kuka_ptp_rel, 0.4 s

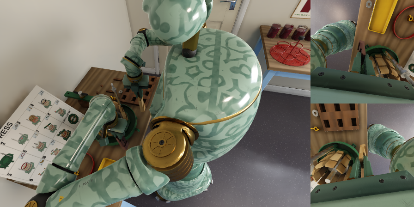R joints 72 30 -78 138 125 -132 53, 274 -92 1021, 0 0 -100, -99 -17 0, 9. L joints 80 41 -85 138 117 -116 45, 293 133 1012, 0 -1 -100, 100 0 0, 9. Torso joints 386. Base. Camera 25 367 1628, 21 -56 -80, -96 -27 -6

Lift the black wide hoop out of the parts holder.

R: PTP_REL {A1 0.02, A2 -0.06, A3 -0.02, A4 -0.06, A5 0.01, A6 -0.01, A7 0.01}
R: GRIP(0.0)
L: PTP_REL {A1 -0.04, A2 0.05, A3 -0.01, A4 0.09, A5 -0.19, A6 -0.02, A7 0.03}
L: GRIP(0.0)
SET_base({forward -22.6, left -20.6, turn_left -2.26})
